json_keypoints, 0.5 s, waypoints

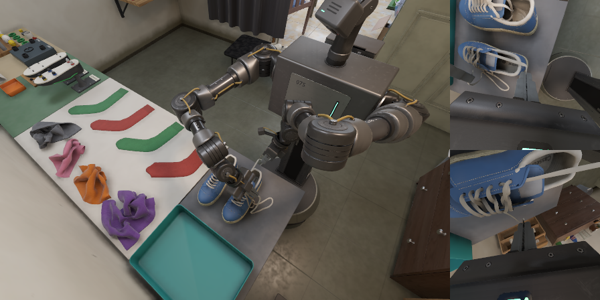R 462 -1 122, -29 52 -80, -95 -9 28, 2. L 318 -54 139, 27 -23 -93, -96 -9 -26, 0. Base. Camera 767 147 920, -41 -39 -83, -65 76 -4
{"right": {"points": [496.9, -63.3, 218.6, 472.4, 0.5, 119.4, 451.9, -1.5, 125.5]}, "left": {"points": [285.2, -26.4, 251.5, 308.5, -54.8, 136.9, 327.8, -53.0, 142.1]}, "base": [0.0, 0.0, 0.000]}

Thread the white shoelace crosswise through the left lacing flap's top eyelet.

{"right": {"points": [513.8, -14.4, 235.5, 489.9, 34.1, 127.9, 471.1, 28.4, 131.4]}, "left": {"points": [285.1, -26.0, 251.6, 308.5, -54.5, 136.9, 327.7, -52.7, 142.1]}}
